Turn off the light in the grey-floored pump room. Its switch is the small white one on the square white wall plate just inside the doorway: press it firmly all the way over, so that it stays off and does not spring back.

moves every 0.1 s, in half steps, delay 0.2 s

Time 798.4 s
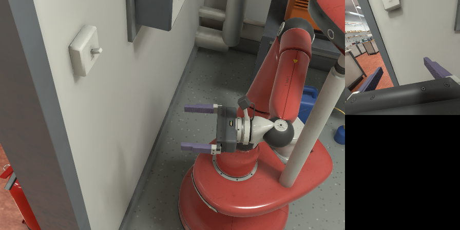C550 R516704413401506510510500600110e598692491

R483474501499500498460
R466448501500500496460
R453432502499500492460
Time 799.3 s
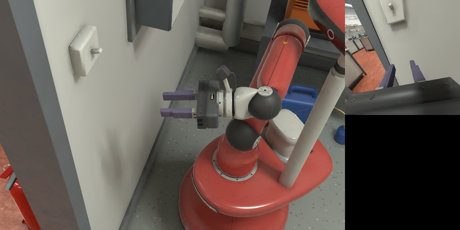C550 R501681413402518509509500600033e592689486

R447418503498500486500
R446418501498500486500
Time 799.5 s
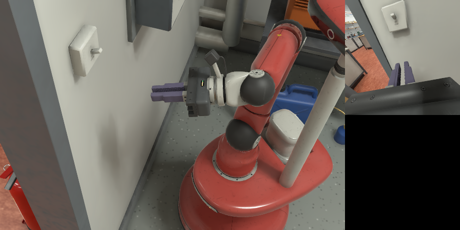C550 R495673413403523509509500600004e588688482

R447422503498500486500
R454432504498500486500
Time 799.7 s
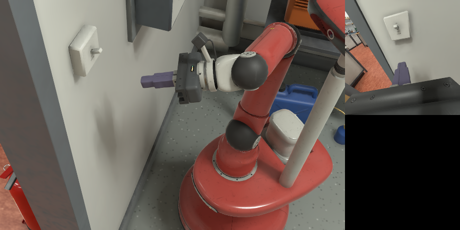C550 R489664413405529509509500600000e583686476

R467448503500500489500
R481470501
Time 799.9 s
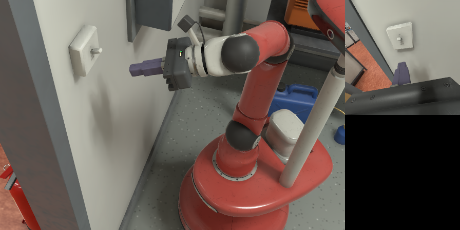C550 R482653413407536509509500600000e573685465

hold
R502498504498500501500
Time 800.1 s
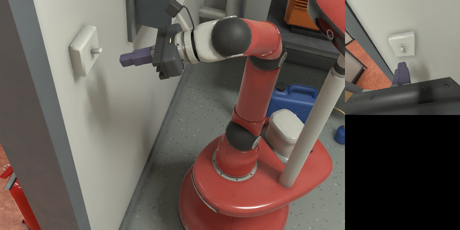C550 R479649413409539509509500600000e569685460

hold
hold
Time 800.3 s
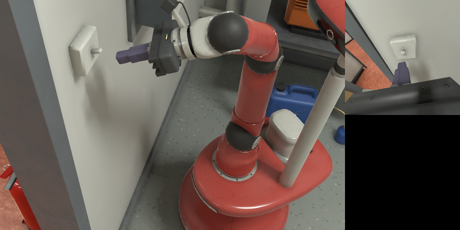C550 R479648413408539509509500600000e569685460

hold
hold
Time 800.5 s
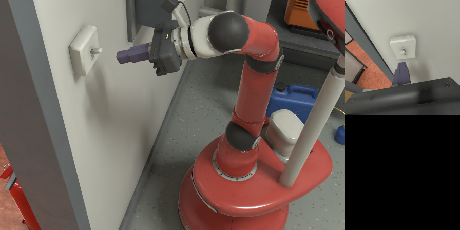C550 R479648413408539508509500600000e569685460

R500496504
hold
R500498504
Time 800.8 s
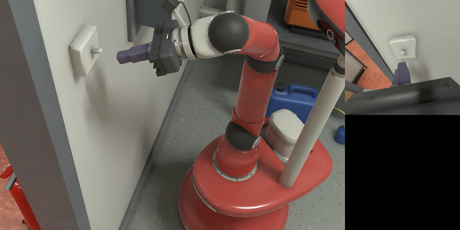C550 R479648413408539508509500600000e569685460

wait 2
R485480506
R470462510
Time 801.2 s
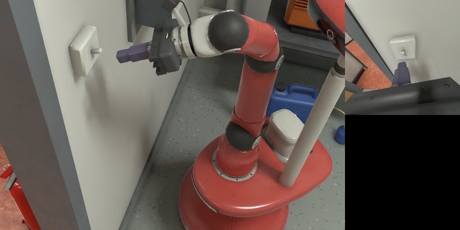C550 R479648414408539508509500600000e569685460

R459464511
R462472512
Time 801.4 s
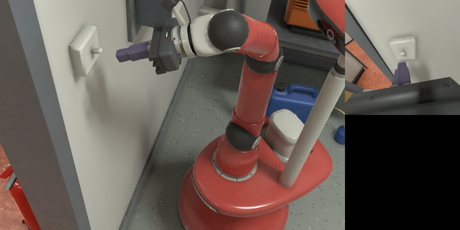C550 R478646414408539508509500600000e568685459

R466484512
R470494512
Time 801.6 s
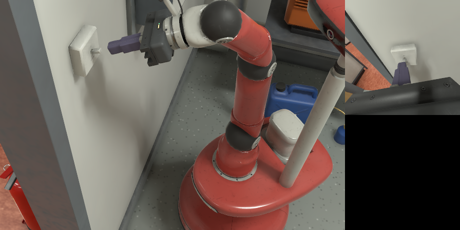C550 R473642415409540508509500600000e562686453

R482508508
R493520505
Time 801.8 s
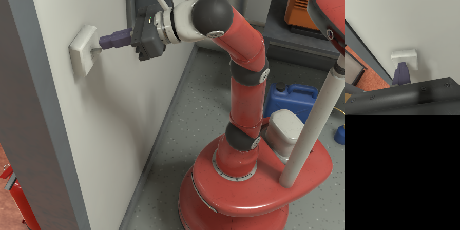C550 R469641416409540508509500600000e557687449

R502526506
R502528504
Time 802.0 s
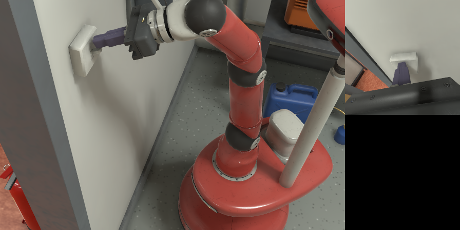C550 R467642416409540508509500600000e558687450

R499520503
R499508503
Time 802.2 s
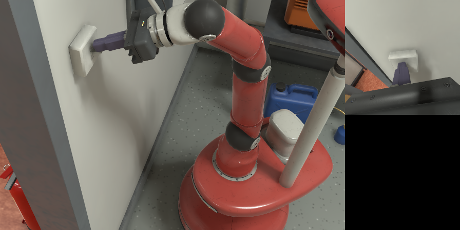C550 R467644416408539508509500600000e561686454

hold
hold
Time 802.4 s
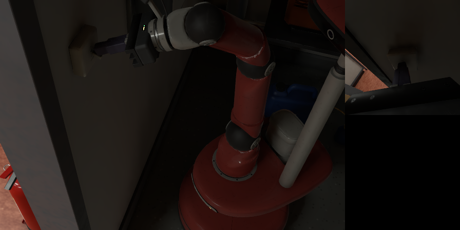C550 R467646417408538508509500600000e563685456

R514506498
R534508492500500496540
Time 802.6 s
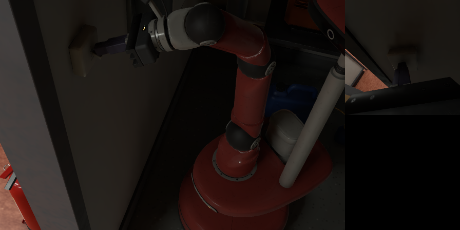C550 R467646417408538508509500600000e564685456

R565508490500500494540
R586508492499500492540
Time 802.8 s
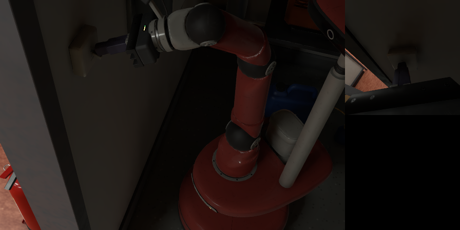C550 R468646416408538508509500600000e564685457

R598516496498500486540
R596528497499500481540
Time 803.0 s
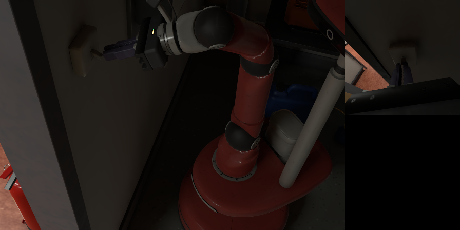C550 R477648415409540508509500600021e569685460

R580528495498500479540
R559522497499500481540
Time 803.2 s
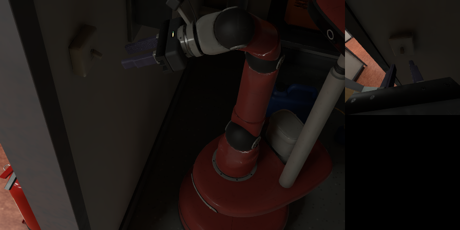C550 R488650414411546508509500600050e572685463

R530514498499500487539
hold
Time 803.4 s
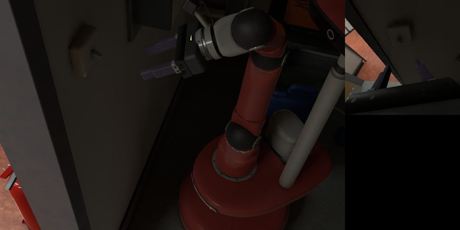C550 R494652413414550508509500600071e573685463

hold
hold
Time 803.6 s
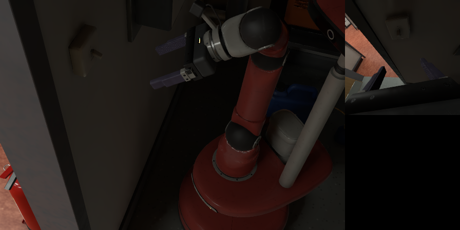C550 R498654413416554507509500600107e573685463

hold
hold
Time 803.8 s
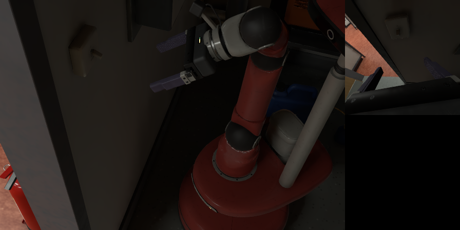C550 R498654413417555507509500600110e573685463

hold
hold
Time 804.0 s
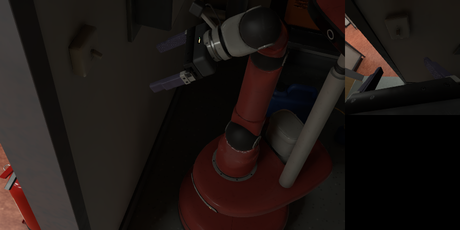C550 R498654413417555507509500600110e573685463

R499500503
hold
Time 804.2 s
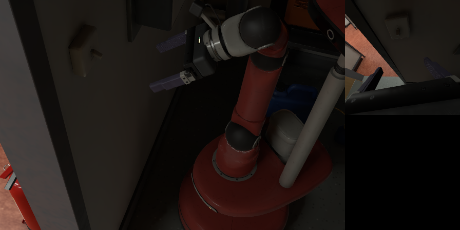C550 R498654413417555507509500600110e573685463

hold
R501500502
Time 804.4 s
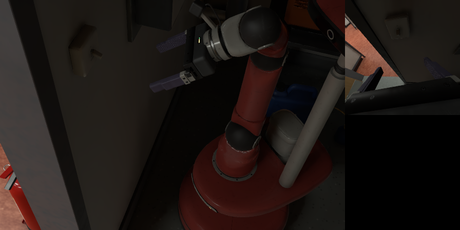C550 R498654413417555507509500600110e573685463

done
